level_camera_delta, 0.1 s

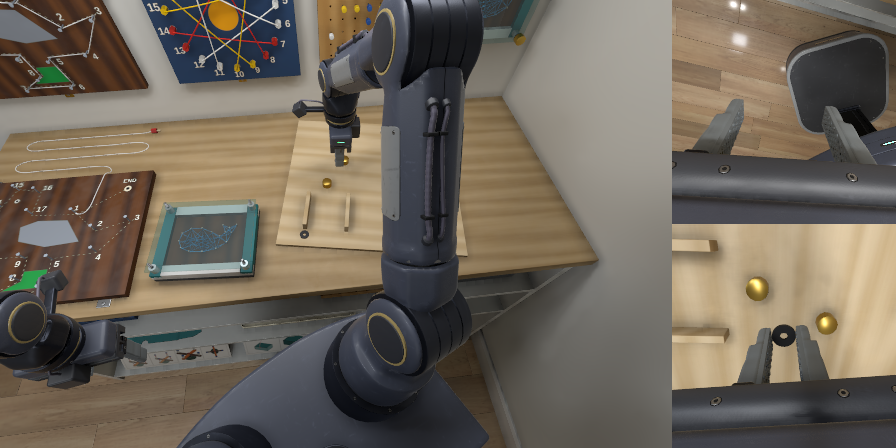R 8 606 571, 0 100 1, -5 -1 100, 21. L -361 569 88, 0 100 0, 96 0 27, 72. Base. Head -36 58. Camera 690, 0 85 53, 100 0 0

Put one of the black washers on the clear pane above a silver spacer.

R461486479500500500497 L500500500 B500500500 E500500
